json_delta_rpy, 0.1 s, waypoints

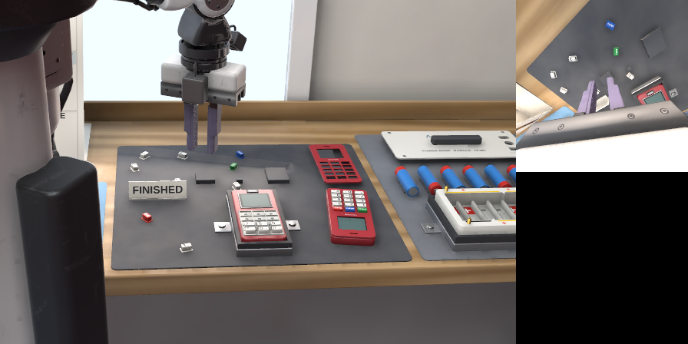R 781 95 56, -1 -1 -100, 15 -99 1, 20. Base. Camera -142 -391 554, 82 35 -46, 42 -91 5

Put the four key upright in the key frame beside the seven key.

{"arm": {"position": {"x": 33.4, "y": 41.0, "z": -14.9}, "rotation": {"roll": 0.5, "pitch": -0.5, "yaw": -7.1}}, "base": {"forward": 0.3, "left": -0.3, "turn_left": 0.0}}
